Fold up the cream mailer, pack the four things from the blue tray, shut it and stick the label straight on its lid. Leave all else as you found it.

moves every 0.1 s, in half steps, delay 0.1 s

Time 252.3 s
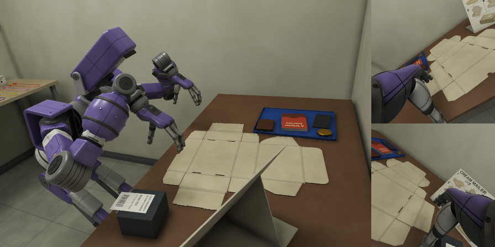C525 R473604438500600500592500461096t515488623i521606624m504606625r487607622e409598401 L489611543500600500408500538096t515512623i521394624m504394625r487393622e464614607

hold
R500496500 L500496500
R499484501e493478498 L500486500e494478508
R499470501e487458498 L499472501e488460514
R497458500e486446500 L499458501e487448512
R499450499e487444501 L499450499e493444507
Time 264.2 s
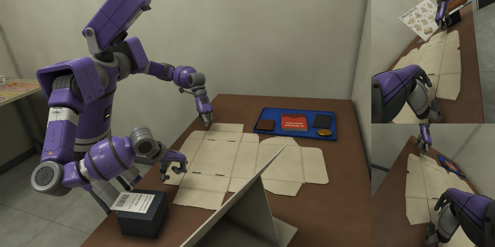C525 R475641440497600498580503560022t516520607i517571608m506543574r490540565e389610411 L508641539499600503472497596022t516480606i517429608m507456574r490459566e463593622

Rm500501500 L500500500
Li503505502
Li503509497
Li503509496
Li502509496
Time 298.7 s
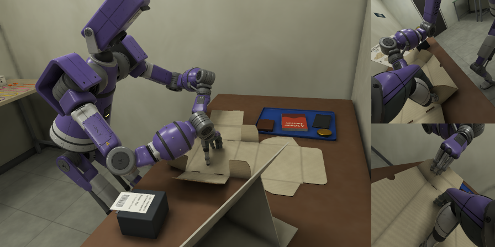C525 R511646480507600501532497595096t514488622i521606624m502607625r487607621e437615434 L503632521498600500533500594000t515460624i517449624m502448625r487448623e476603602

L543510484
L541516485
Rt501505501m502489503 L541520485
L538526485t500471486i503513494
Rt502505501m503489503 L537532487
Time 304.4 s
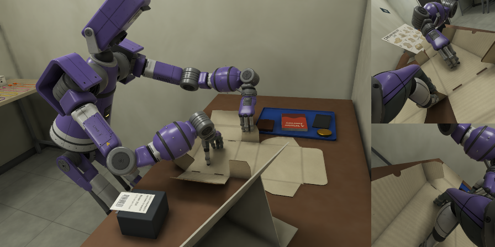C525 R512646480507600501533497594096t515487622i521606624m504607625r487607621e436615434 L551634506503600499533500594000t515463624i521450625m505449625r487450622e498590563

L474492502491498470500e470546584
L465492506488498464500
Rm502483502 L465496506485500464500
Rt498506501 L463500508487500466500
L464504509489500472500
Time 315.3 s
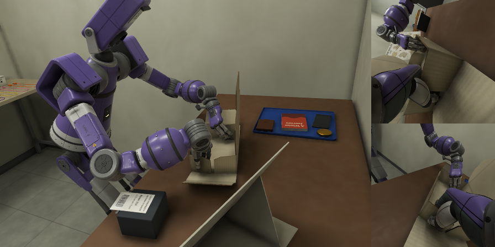C525 R498640455490599502525500597000t517541624i520553625m505552625r488550621e430609421 L530644512555582485526500597000t515461624i521449626m504449625r488452621e470610601

L497506503496494484500
hold
hold
L501504504502500493500
L503504506500498489500
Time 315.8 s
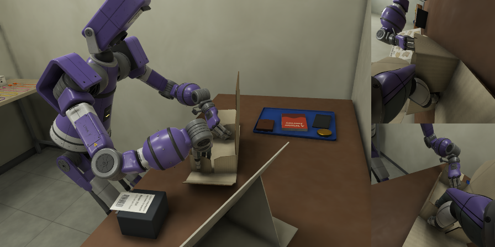C525 R498640455490599502522500597000t517541624i520553625m505552625r487550621e431609421 L530644512564575485522501598000t515462624i521449626m503449625r488451621e466612603

hold
hold
Li497520490
Rt499528486i500486494r501494497
Rt499521491i500489496m500495498r501496498
Rt499507497i499496498m500498499r500499499
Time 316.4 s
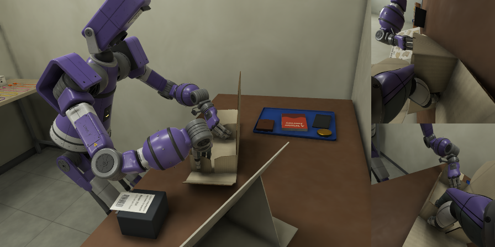C525 R498640455490599502522500597000t517541624i521553625m505552625r487550621e431609421 L530644513567573486521500598000t515462624i522450626m503449625r488450622e465613604

R499510501t500499500i498500500m500501500r500501500
Rt500499500i499501500r500501500
R500506500t500499500i500502500m500502500r500502500
Rt500499500i500503500m500503500r500503500
R501494499t500495500i500506500m500507500r500508500
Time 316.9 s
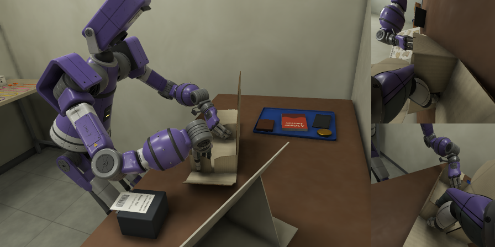C525 R498641455490599502523500597001t517538625i520555625m505554625r487552621e430609421 L530644513567573486521500598000t515462624i522450626m503449625r488450622e464613604

R500470500t499489500i500511500m500512500r500513500
R500446500t499485500i500515500m500515500r500517501
R500436500t499488500i500511500
R502434493497500500500r500508500
R503438466493508498500
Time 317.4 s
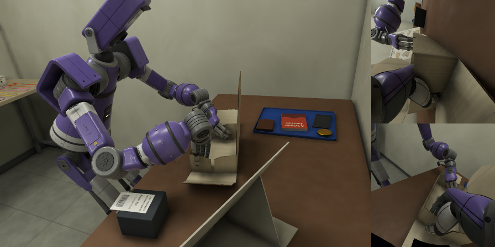C525 R498632455490600502523500597031t515524625i520571625m505570625r487570622e432606420 L530644513567572486521500598000t515462624i522450626m503449625r488450622e464613604

R505440439489516497500e495458463
R504442424486520497500m499501500e488448453
R504444421485520495500e489450460
R506442419485520495500
R507446427486520497500e492454472
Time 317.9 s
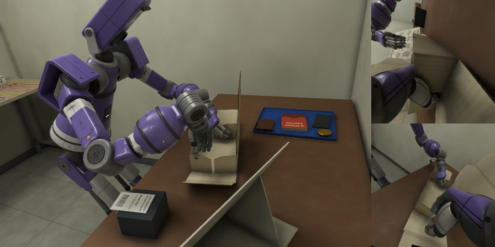C525 R499616439493599493535509593036t515521625i520572625m504572625r487573621e431595411 L530644513567573486521500598000t515462624i522450626m503449625r488450622e464613604

R504468455e495466480
R502488482496504499500
hold
R501500501500500500500
hold
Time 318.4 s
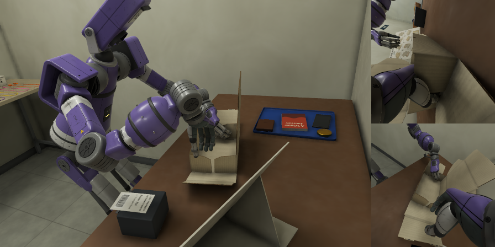C525 R500608429494599487544515589036t515521625i520572625m504573625r487573621e430589407 L530644513567572486521500598000t515462624i522450625m503449625r488450622e464613604

Rt500493501i501509500m500503500
Rt498475500i501524498m500519499r500510501
Rt498460494i500541491m500538494r500526499
Rt500454483i500545483m500544488r500545490
Rm501536486r501541485
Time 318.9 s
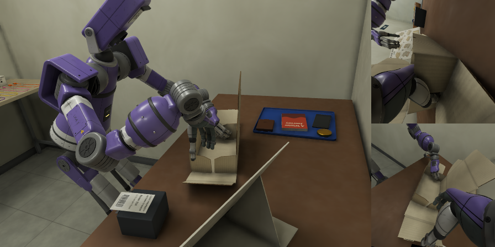C525 R500608429494599487544515589096t514489623i521606620m503601622r487592622e430589407 L530644513567572486521500598000t515462624i522450625m503449625r488450622e464613604

Rt500483488i500516490r501527487
Rt501494493m500510493 Lt503473488i497520490
Rr500507495
R499504493
R488516459499502501500
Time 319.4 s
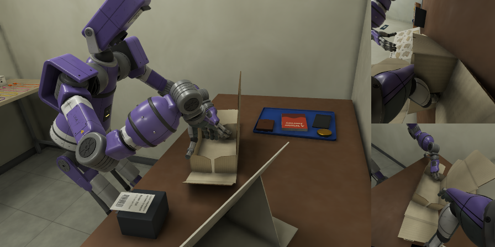C525 R500608429494599487544515589096t515464606i521630607m504630608r488630605e430589407 L530644513567573486521500598000t515462624i521450625m503449625r488450622e464613604

R477528422499504501500
R472534402499506501500
R471534400497506500500
R469534399497506500500
R472536405499506501500
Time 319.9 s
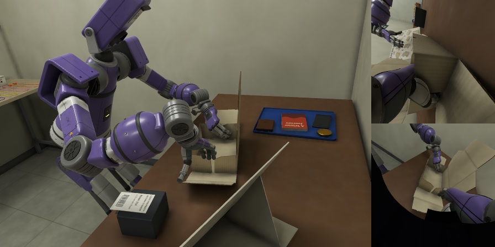C525 R493615408493599486547516587096t516464606i521630607m504631608r488631604e422588403 L530644513567573486521500598000t515462624i521450625m503449625r488450622e464613604

R476550420497504503500
R483564442
R491584470497502500500
R500598497
R509590533
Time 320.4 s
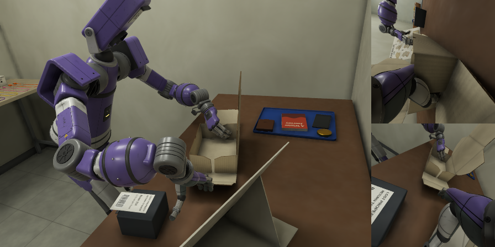C525 R488632392491599485550517585096t516464606i521630607m504631608r488631604e417590402 L530644513567572486521500598000t515462624i521450625m503449625r488450622e464613604

R513572554
R509538541
R503514517
R501502501
hold
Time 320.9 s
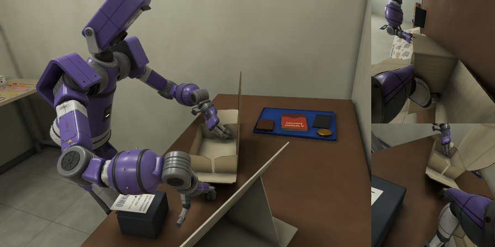C525 R490645400491598485550518585096t516464606i521630607m504631608r488631604e416597405 L530644513567572486521500598000t515462624i521450625m503449625r488450622e464613604

R503498503t500502503i500497503m500497503r500497503
R507494516500498500500t500508508i500492507m500491508r500491508
R512490530501496501500t500511510i500488510m500488510r500488510
R515486536501496501500t500510507i500488509m500488509r500488509
R515482538500494500500t500508504i500487508m500487508r500487508
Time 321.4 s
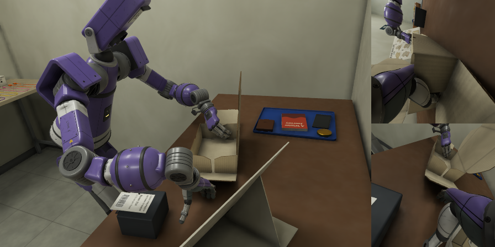C525 R492643405491598485548517586096t515474615i521618617m504619618r488619614e418597406 L530644513567572486521500598000t515462624i521450625m503449625r488450622e464613604

R515476538501492499500t500505503i500487508m500487508r500487507
R516474537504492499500t500504502i500488506m500488505r500488505
R515470536504492499500t500503502i500488504m500488502r500489502
R515468536504490499500t500504503i500490502m500488500r500490501 Lt503472487m501503499r501506497
R516468540507490496500t500507504i500490500m500488500r500488500
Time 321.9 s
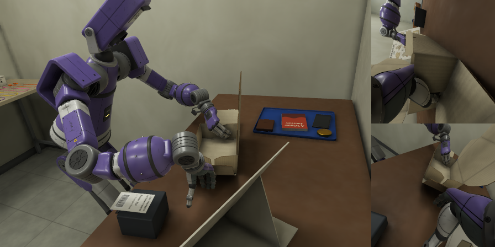C525 R496635415494599487542515590096t515482620i521598626m504599625r488600621e422597407 L530644513567572486521500598000t515462624i521450625m504449625r488450622e464613604

R516470540509490497500t500507504i500489500m500488500r500487500
R516470540509490497500t500511503i500490500m500488500r500488500
R518474541510490496500t500512502i500489500m500494500r500490500
R518480544510490496500i500496500m500495500r500495500e518498507
R516484546509490497500t500510500i500496500m500497500r500496500
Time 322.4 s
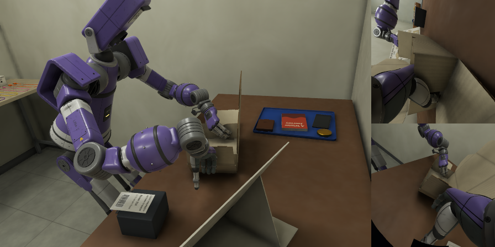C525 R500629425498600494534506594072t515496625i521583626m504583625r488583621e426597409 L530644513568572486521500598000t515462624i521450625m504449625r488451621e464613604

R515486544509492497500t500511500
R515488541509492497500t500511500
R515488536511490497500t499500500
R514488529511492497500t500506500i500494499m500498499
R511486526511494497500t501515499i500490499m500496499
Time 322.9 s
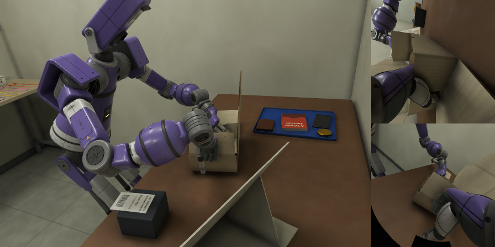C525 R504625436500600503526497596058t515507625i521581626m504580625r488581622e431597412 L530644513568572486521500598000t515462624i521450625m504449625r488451621e464613604

R508488526511494497500t501524497i500487498m500494499
R509490527511494497500t499500500i500505501m500503501 L501506501500500494500
R509494530511496497500i500509501m500506501 L501504501
R509496530511498497500t499489501m500508501 L501504501500500494500
R508498531511498497500m501506501 L500502500499502493500
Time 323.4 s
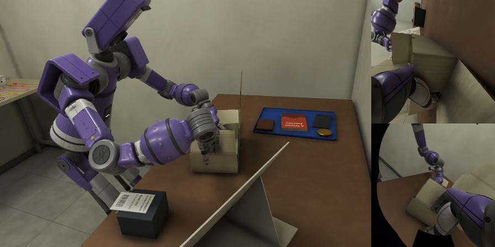C525 R506622444502599513522487597048t515516624i521579626m504579625r488581622e434598415 L531644513568572486521499598000t515462624i521450625m504449625r488451621e464613604

R507502530511498497500
R507508530511500497500 L500502500499500493500
R508512528509500497500m500504500 L500502500499500493500
R507516527507500499500 L500500497r500503498
R507522527506500500500i500503500 L500502497499500496500
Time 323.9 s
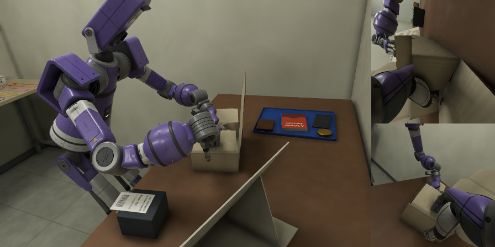C525 R508623451505597522521477595050t515514624i521577625m505580625r488581622e435602418 L531643513571569485521499598000t516462624i521449626m504450625r488453621e463613604

R505524526504500499500i500505500 L499502499
R504526524i500506500 L499502499
R504526518
R503524514i500501500m499502501
R501520510i500499500
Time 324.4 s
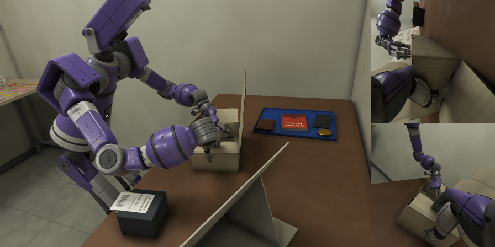C525 R510628457506596526521474594054t515513624i521582625m504583625r488581622e435605421 L531643513571569486521499598000t516462624i521449626m504450625r488453620e463613604

R501518507i500498500 Lr501501499
R501516504m500500501
R500512503m500499500
Rm500498500 Lr500501500
Rm500497500
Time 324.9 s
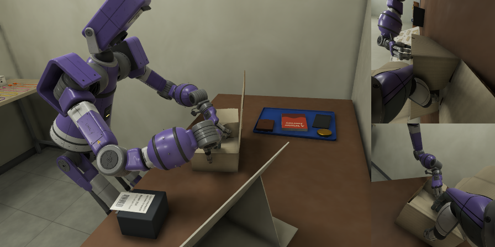C525 R510631459506596526521474594053t515513624i521580625m504583626r488581622e435606422 L531643513571569485521499598000t516462624i521449626m504450625r488452620e463613604

hold
Ri500500501m500497500
hold
Rm500497500
R501504499t500502500m500498500r500498500
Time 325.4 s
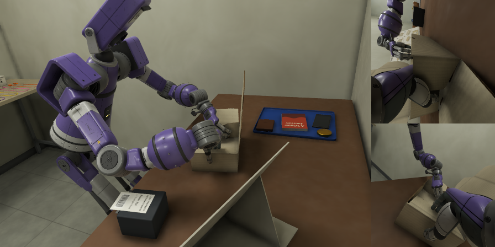C525 R510631459506597525521474594053t515513624i521581626m504582626r488581622e435606422 L531643513571569485521499598000t516462624i521449626m504450625r488452621e463613604

R511510503496498501500t500505500m500499500r500495500
R525518509491498503500i500500499
R523522506489498503500t500504500r500495500
R511520500489500503500t500504500r500495500
R501518496487500504500t500507499i500496500m500498499r500499500 Lt501472487
